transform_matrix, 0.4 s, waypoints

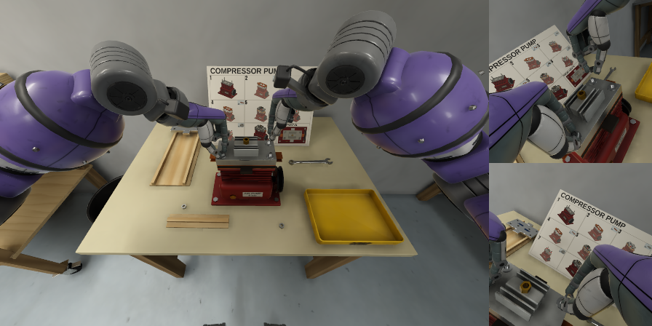R 509 -69 225, -2 21 -98, 99 10 0, 0, tips 15 37 124, 16 59 125, 7 45 62, -10 43 56. L 469 57 201, -11 -18 -98, -86 51 0, 1, tips 15 -36 124, 16 -58 125, 6 -44 65, -10 -41 57. Base. Head 0 48. Camera 181 0 475, 67 0 -74, 0 -100 0
right matrix: -0.101 0.995 -0.022 0.509 0.973 0.104 0.207 -0.069 0.209 -0.001 -0.978 0.225; gripper: 0.000; thumb: 0.015 0.037 0.124; index: 0.016 0.059 0.125; middle: 0.007 0.045 0.062; ring: -0.010 0.043 0.056
left matrix: -0.501 -0.859 -0.106 0.469 -0.840 0.512 -0.177 0.057 0.207 0.000 -0.978 0.201; gripper: 0.001; thumb: 0.015 -0.036 0.124; index: 0.016 -0.058 0.125; middle: 0.006 -0.044 0.065; ring: -0.010 -0.041 0.057
base: 0.000 0.000 0.000
head: -0.001 0.837

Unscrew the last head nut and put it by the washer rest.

right matrix: -0.101 0.995 -0.022 0.508 0.973 0.104 0.207 -0.069 0.209 0.000 -0.978 0.225; thumb: 0.018 0.051 0.119; index: 0.018 0.046 0.121
left matrix: -0.493 -0.864 -0.103 0.469 -0.846 0.503 -0.177 0.057 0.205 0.000 -0.979 0.203; gripper: 0.000; thumb: 0.016 -0.048 0.119; index: 0.018 -0.044 0.120; middle: 0.006 -0.045 0.063; ring: -0.010 -0.042 0.056
